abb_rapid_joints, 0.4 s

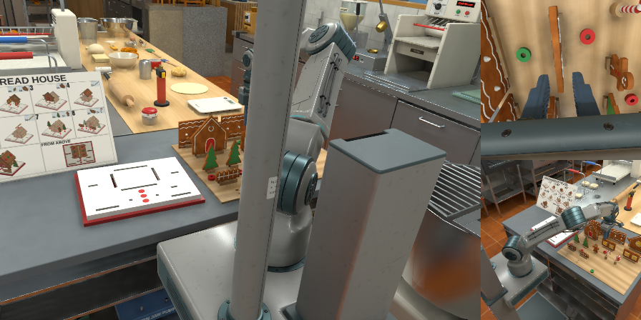R joints -123 -55 -125 81 -46 68 93, 597 -263 114, 0 1 -100, -100 0 0, 26. Torso joints 572. Base. Camera -429 406 603, 75 -47 -46, -50 -86 8
MoveAbsJ [-122.9,-54.9,-125.3,80.5,-45.6,68.2,92.8], vmax, fine, tool0;
g_MoveTo 26.0;
Set_torso [572.0];
Set_base [0.0,0.0,0.0];

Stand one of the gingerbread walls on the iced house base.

MoveAbsJ [-122.6,-56.9,-126.2,79.6,-46.9,66.7,91.8], vmax, fine, tool0;
Set_base [0.2,0.0,0.0];
